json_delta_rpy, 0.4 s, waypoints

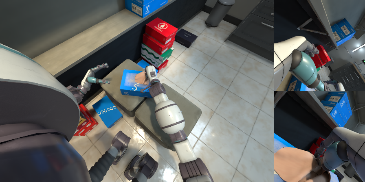R 673 267 524, 46 43 -78, 58 53 62, 0, tips 21 53 151, 33 65 155, 5 63 154. L 410 434 648, 78 -63 -2, -63 -78 3, 119, tips 21 13 152, 30 -130 154, 6 -130 154. Base. Head 37 65. Camera 225 37 1208, 34 26 -91, 61 -79 0

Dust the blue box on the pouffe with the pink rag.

{"right": {"position": {"x": 10.8, "y": -65.9, "z": -5.5}, "rotation": {"roll": -0.9, "pitch": 0.7, "yaw": -2.8}, "thumb": {"thumb_x": 4.1, "thumb_y": 24.6, "thumb_z": -11.0}, "index": {"index_x": -4.6, "index_y": -21.5, "index_z": -10.0}, "middle": {"middle_x": 1.3, "middle_y": -9.8, "middle_z": -4.8}}, "left": {"position": {"x": 0.5, "y": 0.1, "z": -0.2}}}
